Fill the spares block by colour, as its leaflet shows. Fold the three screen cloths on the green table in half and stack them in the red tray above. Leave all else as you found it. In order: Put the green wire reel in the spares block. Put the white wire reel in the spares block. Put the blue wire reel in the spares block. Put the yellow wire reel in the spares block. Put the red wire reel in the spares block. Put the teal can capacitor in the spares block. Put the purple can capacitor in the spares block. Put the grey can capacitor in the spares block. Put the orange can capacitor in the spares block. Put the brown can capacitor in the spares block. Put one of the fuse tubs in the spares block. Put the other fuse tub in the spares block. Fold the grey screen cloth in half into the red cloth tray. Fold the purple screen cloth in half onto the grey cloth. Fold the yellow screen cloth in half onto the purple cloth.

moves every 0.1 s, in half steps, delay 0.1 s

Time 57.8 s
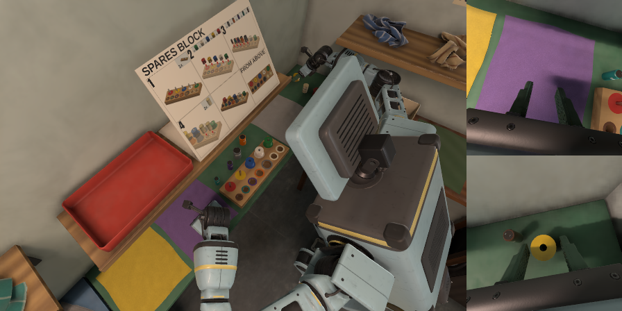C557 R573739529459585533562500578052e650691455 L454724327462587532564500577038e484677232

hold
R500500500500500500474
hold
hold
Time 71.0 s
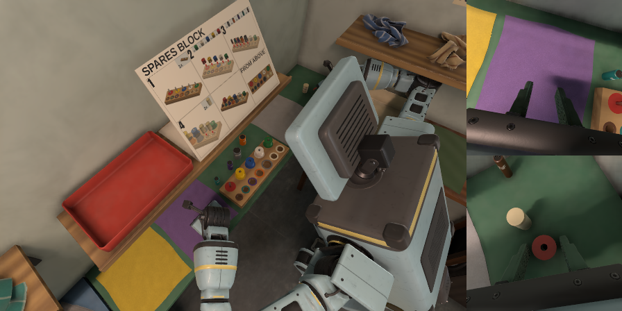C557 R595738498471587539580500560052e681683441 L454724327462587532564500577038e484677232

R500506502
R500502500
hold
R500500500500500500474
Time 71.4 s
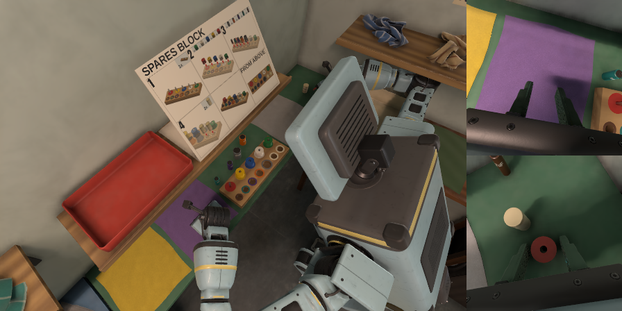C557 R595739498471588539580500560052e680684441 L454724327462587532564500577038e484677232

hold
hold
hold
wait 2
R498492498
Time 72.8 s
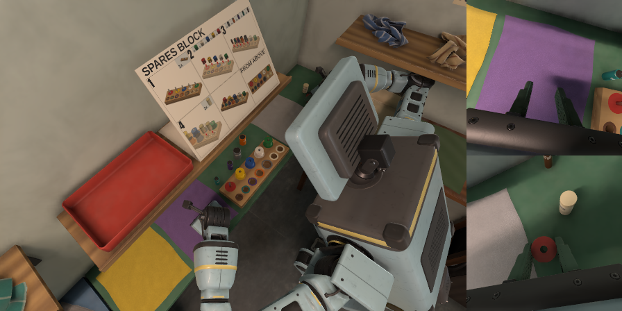C557 R580732479467586540578500563037e676684444 L454724327462587532564500577038e484677232

R429492419504488504500e448510530
R431492420504486504500e444508528
R431488420504486502500e434504531
R433484418502484502500
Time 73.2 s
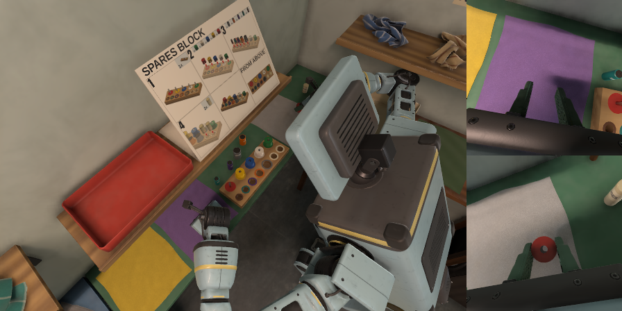C557 R565730461461584539571500570037e665687450 L454724327462587532564500577038e484677232

R435476416502482504500
R441470415502482504500
R443466415504482504500
R442466413504482504500
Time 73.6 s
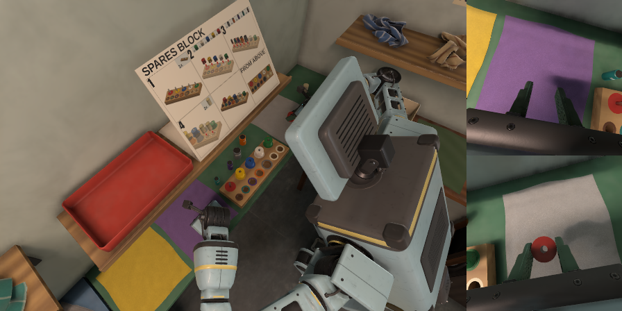C557 R552724443454582535562500579037e649688456 L454724327462587532564500577038e484677233

R442472413502482502500
R442480413500484500500e395492502
R442486413500486500500e392492496
R440490411500488500500e387492487
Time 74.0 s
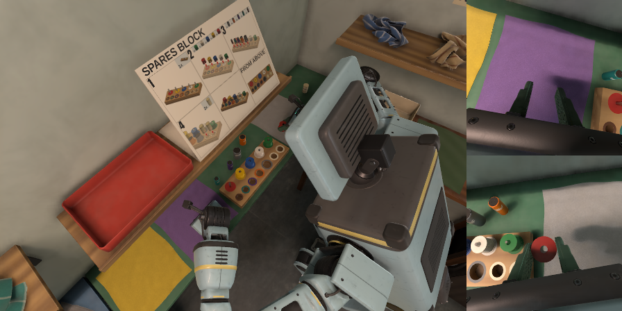C557 R539719424449581530551500586037e628687458 L454724327462587532564500577038e484677233

R440494411500488500500e386492477
R438494412498490500500e389492469
R439496414498490498500e394492462
R435498416498490498500e397494454
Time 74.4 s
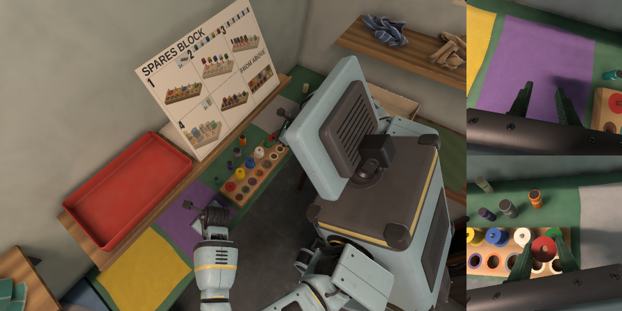C557 R526717405448581526544500590037e603685453 L454724327462587532564500577038e484677233

R433498420498492498500e402496446
R431500420498494496500e406494441
R431500420498494496500e415494438
R431500420496494498500e421494433
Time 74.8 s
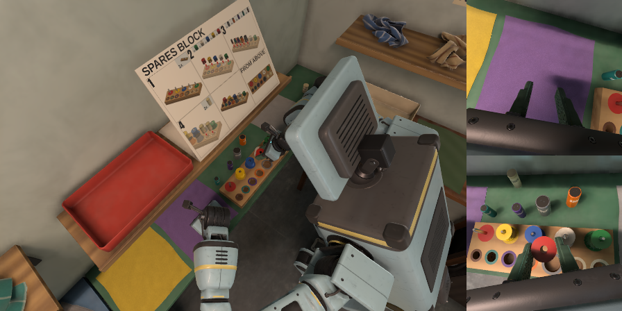C557 R511717387449583522539499592037e581684442 L454724327462587532564500577038e484677233

R431500422496494498500e429494431
R434500428498494496500
R439502439498494496500
R443504455498496498500
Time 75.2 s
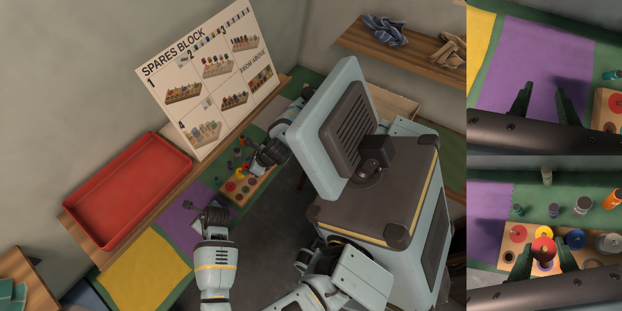C557 R497717370451585519535499594037e565682427 L454724327462587532564500577038e484677233

R447506472498498498500
R450506478496498498500
R454506481496498496500
R462506483
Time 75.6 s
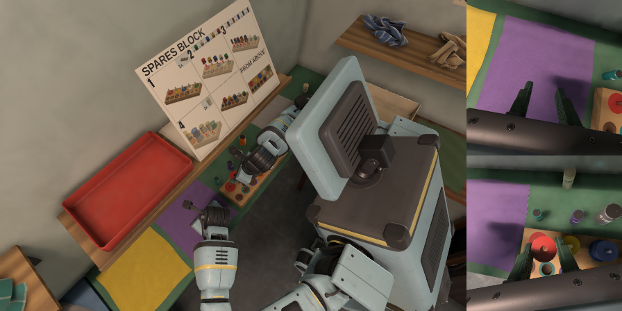C557 R486719363453587516534500594037e558683417 L454724327462587532564500577038e484677233

R473504489
R487502494500498500500
hold
R500500500500500500500
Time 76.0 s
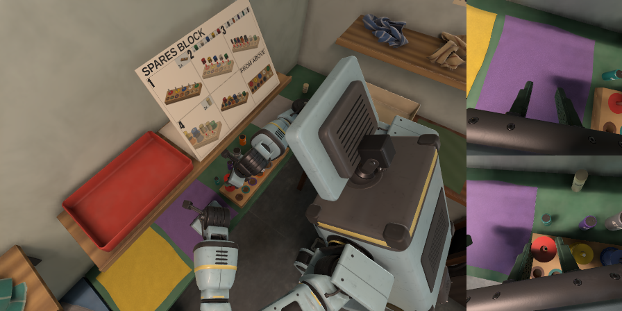C557 R481720361454588516533500594037e555683411 L454724327462587532564500577038e484677232

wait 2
R502502498
R502506498
R502510498
R500512500
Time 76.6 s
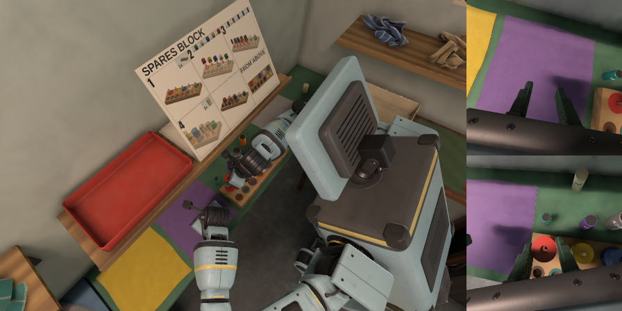C557 R481720361454588516533500594037e555683411 L454724327462587532564500577038e484677232

R500510500
R500510500
R500510500
R500510500
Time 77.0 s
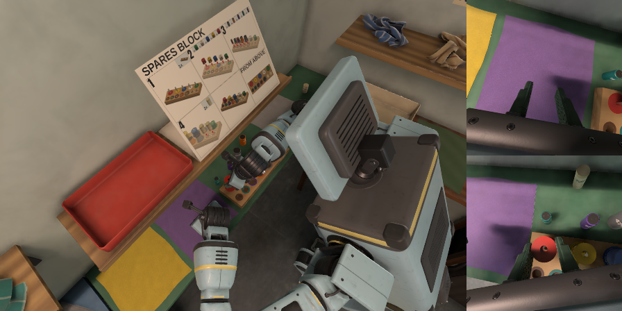C557 R481723361454588516533500594037e555684412 L454724327462587532564500577038e484677232

R500510500
R500510500
R500510500
R500510500
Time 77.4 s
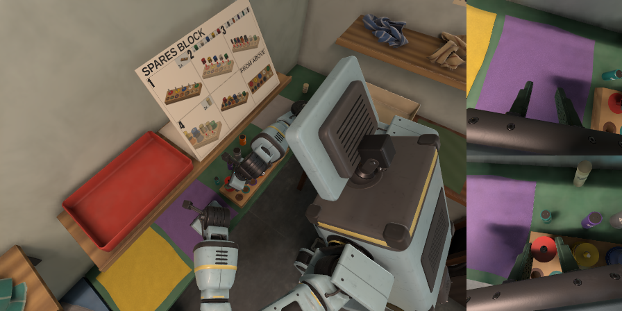C557 R481725361454588516533500594037e555686412 L454724327462587532564500577038e484677232

R500510500
R500510500
R500512500
R500512500
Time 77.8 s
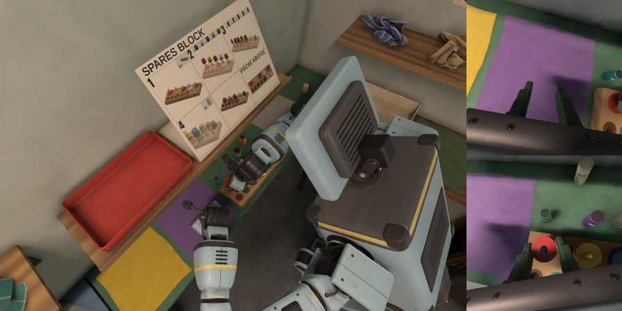C557 R481727361454588516533500594037e555687412 L454724327462587532564500577038e484677232

R500510500
R500508500
R502510500
R502510500
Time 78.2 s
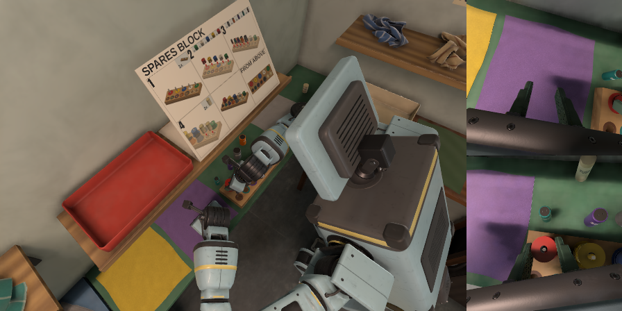C557 R481729361454588516533500594037e555688412 L454724327462587532564500577038e484677232

R500510500
R500510500
R500508500
R500500500
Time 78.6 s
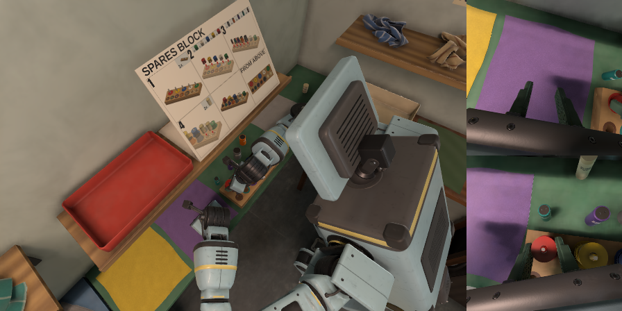C557 R481731361454587516533500594037e556689412 L454724327462587532564500577038e484677232

hold
hold
hold
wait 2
R500500500500500500512
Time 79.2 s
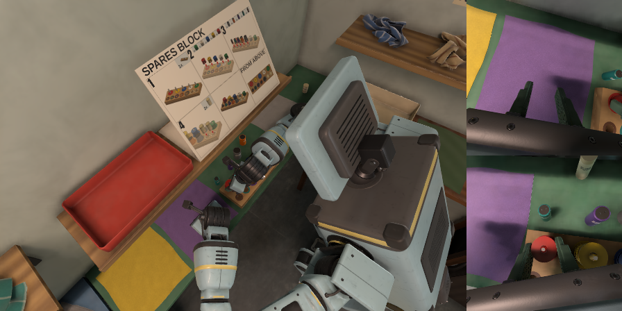C557 R481731361454588516533500594037e556689412 L454724327462587532564500577038e484677232

hold
hold
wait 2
R500492500
R500482500
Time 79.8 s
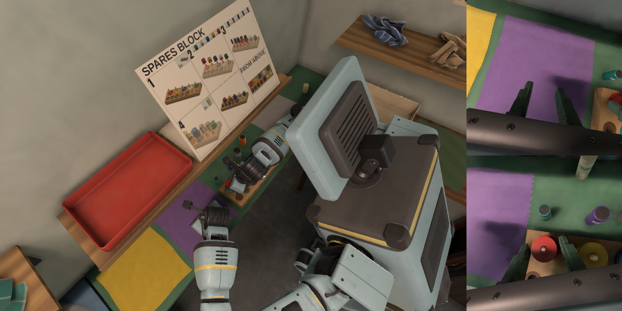C557 R481731361454588516533500594049e556689412 L454724327462587532564500577038e484677232

R500468500
R498460502500500500496
R485464506503502508500
R472478513506504515496
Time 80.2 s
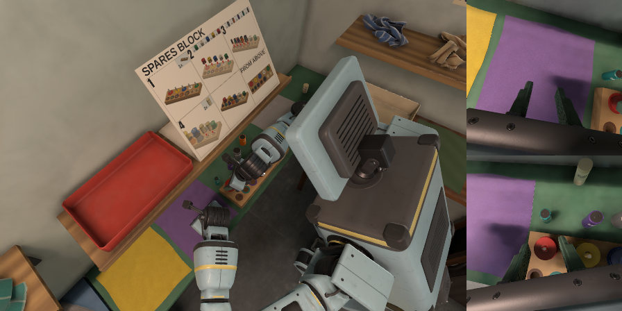C557 R481725361454587516533500594045e555686412 L454724327462587532564500577038e484677232

R463494520506506515500
R461508522505506511500
R465520522502506504500
R471524521498506498497
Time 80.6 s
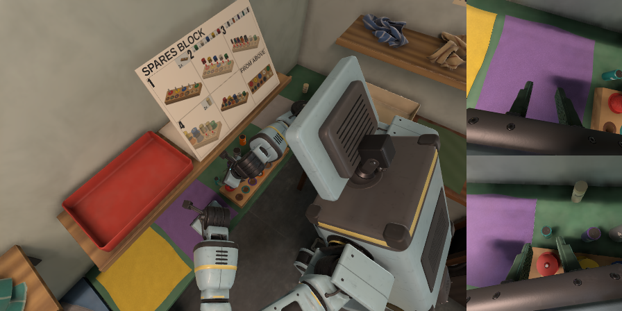C557 R474723365447582521537500593041e555685411 L454724327462587532564500577038e484677232

R480520518497504494500
R487514511
R493508505498500498500
hold
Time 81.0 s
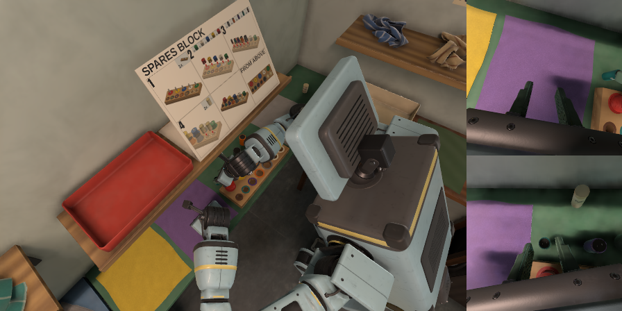C557 R469727368450584521539500592038e554687409 L454724327462587532564500577038e484677232

hold
hold
R498504500500502500500
R496510500500502498497
R496518502498502498500
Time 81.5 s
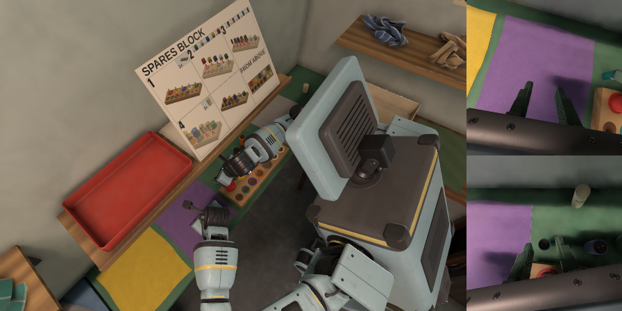C557 R469728369450584521540500592038e554687408 L454724327462587532564500577038e484677232

R496522502498504496500
R494524501498504496500
R494524499498502496500
R496520502498502498500
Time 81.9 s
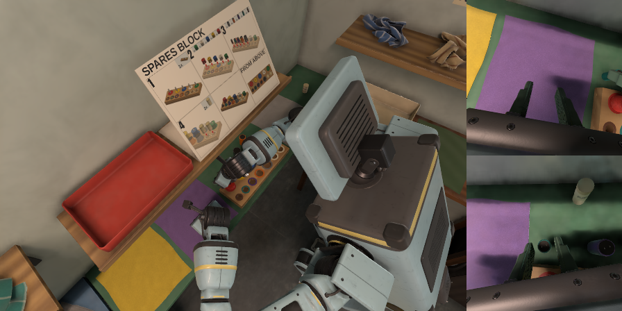C557 R467732369453586522542500591035e553689406 L454724327462587532564500577038e484677232

R496512502498502498500
hold
R500502500
hold
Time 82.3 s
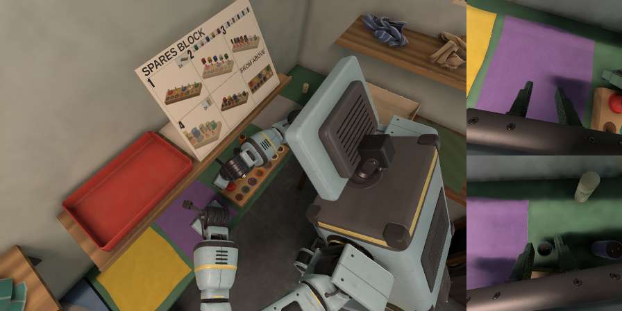C557 R467735369455587521543500590035e553691405 L454724327462587532564500577038e484677232

R500500502500500500475
hold
hold
hold
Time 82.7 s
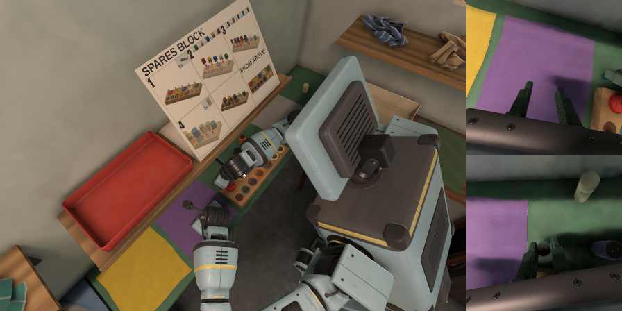C557 R467735369455587521543500590021e553691405 L454724327462587532564500577038e484677232

hold
hold
R502492498502500502500
R504482498503500506500
R508470499505500511500
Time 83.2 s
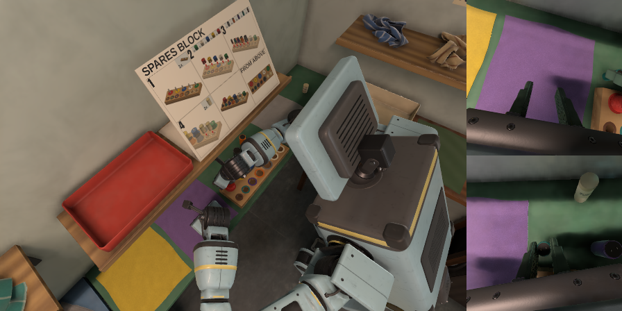C557 R467734369454586522543500590021e553691405 L454724327462587532564500577038e484677232

R512460499506500515500
R516454498508500517500
R523450497510500517500
R527448495510500517500
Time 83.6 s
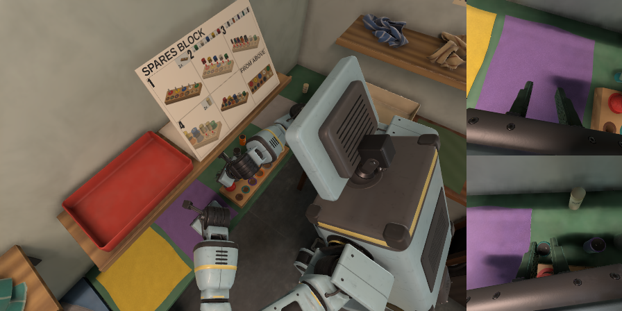C557 R470725369444579526543500590021e554687409 L454724327462587532564500577038e484677232

R533452494508502515500
R541464491
R550476488498504500500
R556486484497506494500
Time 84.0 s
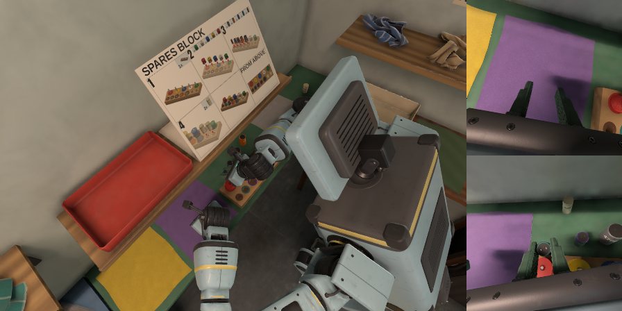C557 R478716367438573530544500590021e556683414 L454724327462587532564500577038e484677232

R561494481495506487500
R559502475492506483500
R556508470488508481500e497496494
R546516471490506481500e495488489
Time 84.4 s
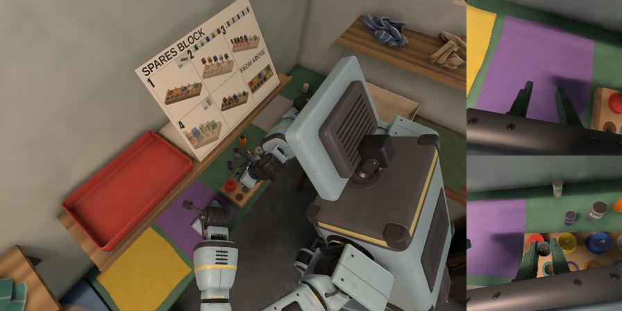C557 R491715362446579529548500588021e557682415 L454724327462587532564500577038e484677232

R531524475492504483500e495486489
R518534484493504489500e497500494
R505538491497502494500
R500532496498500496500
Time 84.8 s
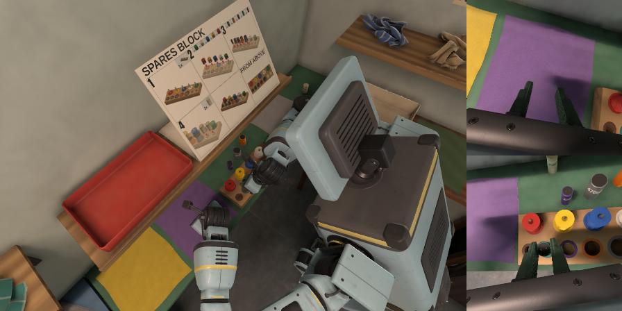C557 R497721358456586526551500586021e556680413 L454724327462587532564500577038e484677232

R500522498498500498500
R500512498
R500504500
hold
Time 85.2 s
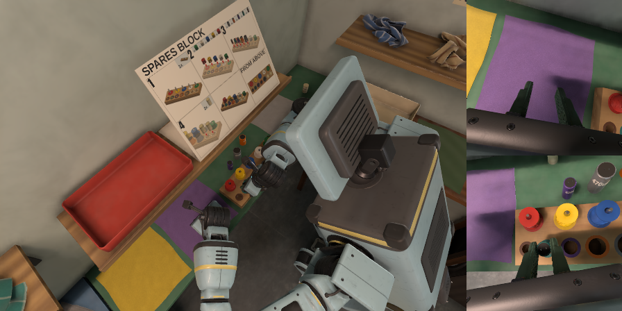C557 R497725357457587525551500586021e556683413 L454724327462587532564500577038e484677232

hold
R500500500
R502504500
R502508502
R502510502
R500510500
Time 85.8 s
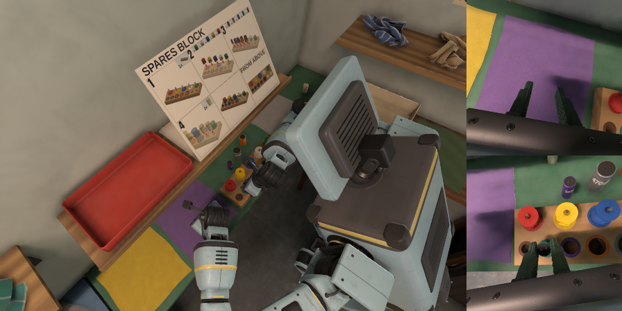C557 R497726358457587525551500586021e556684413 L454724327462587532564500577038e484677232

R500510498
R500510498
R500510500
R500510500
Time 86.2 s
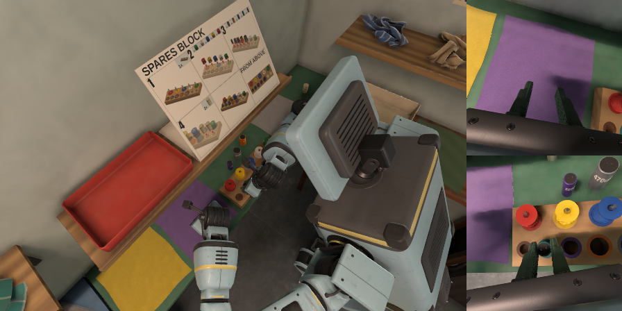C557 R497728358457587525551500586021e556685413 L454724327462587532564500577038e484677232

R500510500
R500510500
R500510500
R500510502
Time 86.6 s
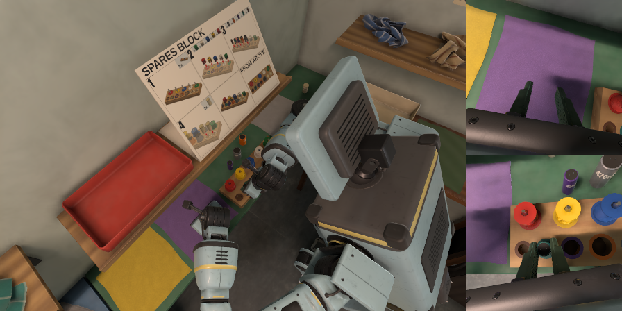C557 R497730358457587525551500586021e556686413 L454724327462587532564500577038e484677232

R500510502
R500508500
R500506500
hold
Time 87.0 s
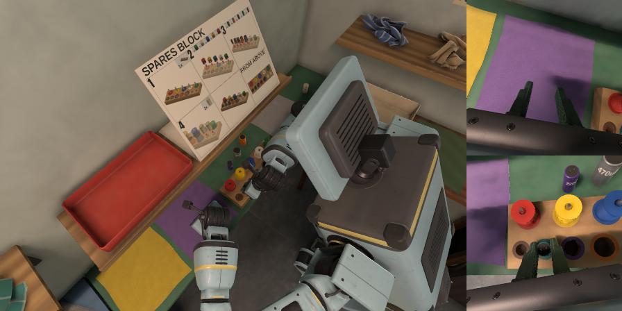C557 R497732358457587525551500586021e556687413 L454724327462587532564500577038e484677232

R500502500
hold
R500502500500500500511
hold
hold
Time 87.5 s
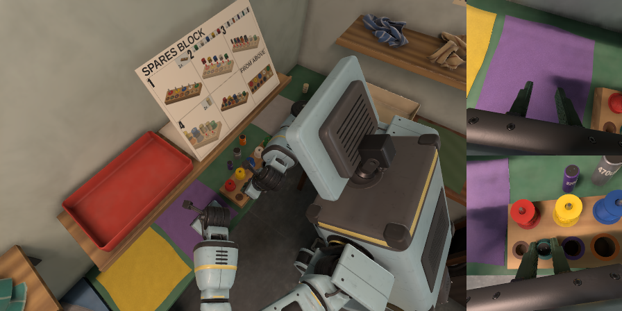C557 R497732358457587525551500586029e556687413 L454724327462587532564500577038e484677232

hold
R500498500
R500490500
R500478500
R500466500
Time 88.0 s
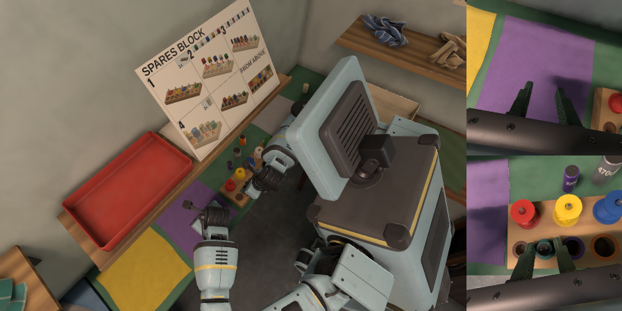C557 R497732358457587525551500586032e556687413 L454724327462587532564500577038e484677232

R498458504500500500503
R486462518502500504500
R476472535505500507506
R470480549507500509500
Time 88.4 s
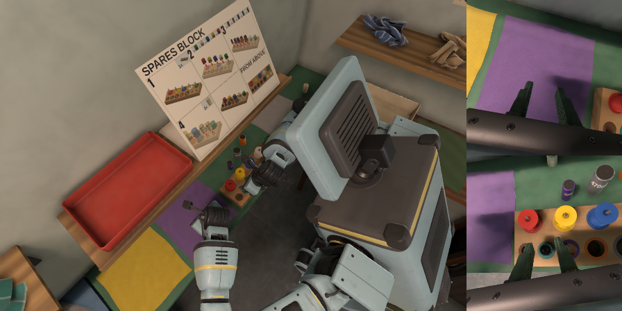C557 R496724359456586526551500586035e557683414 L454724327462587532564500577038e484677232

R469486557507500511500
R473494561505498511500
R477502562503498506500
R481506560502498504500
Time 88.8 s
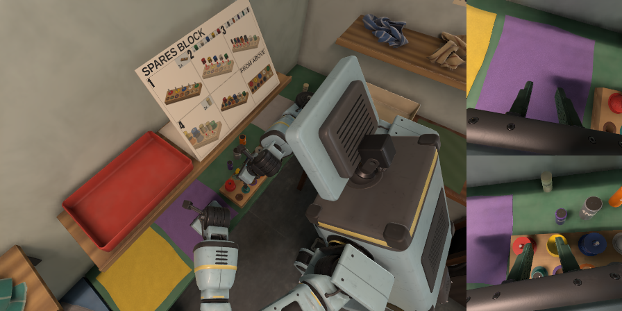C557 R489721371450581529550500587038e560681420 L454724327462587532564500577038e484677232

R481510556502498502500
R481516546500498498500
R482522534496500496500
R487520525495500493500
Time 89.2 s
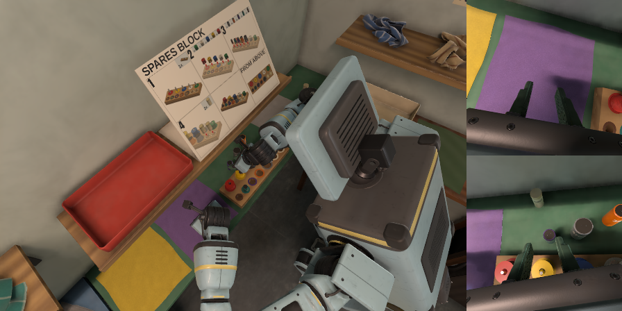C557 R485723383449581529549500587038e564683426 L454724327462587532564500577038e484677232

R490514517
R495506509498500498500
hold
hold
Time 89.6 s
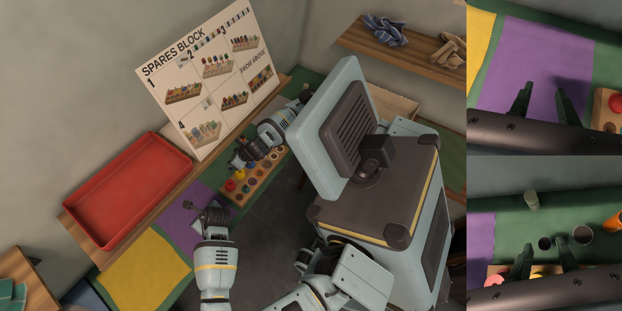C557 R483726387451583527549500587038e565685427 L454724327462587532564500577038e484677232

R500500498
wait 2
R498504500e500494500
R498510502500500498500
R496518504498502496500
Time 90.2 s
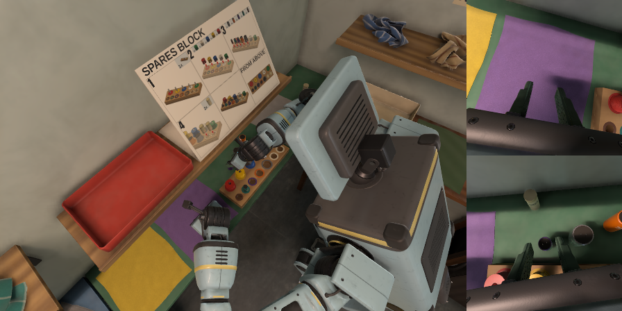C557 R483727387451583527549500587038e565684426 L454724327462587532564500577038e484677232

R494524503497502494500
R494526503497502494500
R494524503496502496500
R496518502
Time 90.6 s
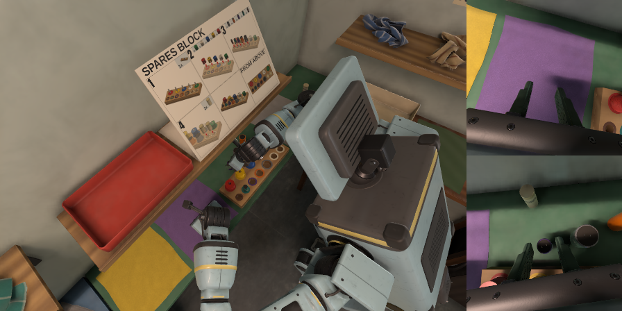C557 R482731387455585526550500587038e564686425 L454724327462587532564500577038e484677232

R496512500498500498500
R498506500
hold
hold
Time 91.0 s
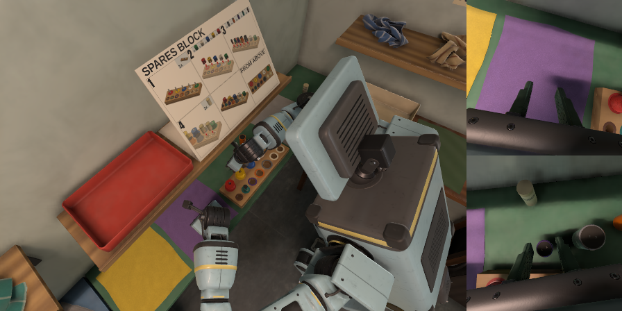C557 R481734387457587525550500586038e563688425 L454724327462587532564500577038e484677232

R500500500500500500474
hold
hold
hold
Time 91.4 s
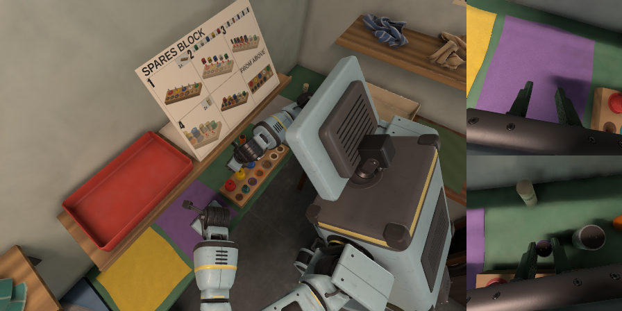C557 R481734388457587525550500586024e563688425 L454724327462587532564500577038e484677232

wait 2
R502492500502500502500
R504482498503500506500
R506470497507500511500
R509460495509500513500
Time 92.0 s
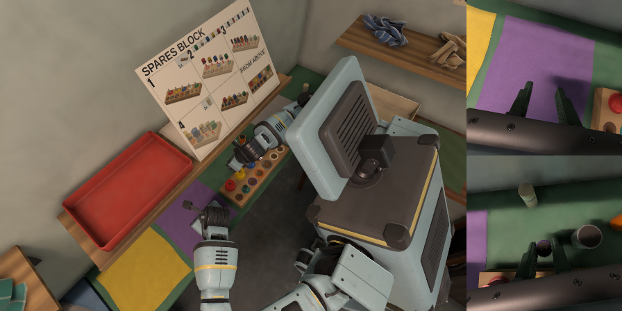C557 R481732387454585527550500586023e564687425 L454724327462587532564500577038e484677232

R515452494510500515500
R521448492510500517500
R525448489510500517500
R530452487509502513500
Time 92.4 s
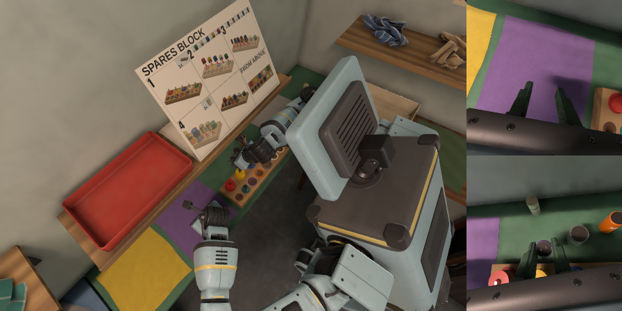C557 R485721386444576532550500587023e566683427 L454724327462587532564500577038e484677232

R539464480
R545476473500502498500
R548488465495504491500e497482494
R547496459491504489500
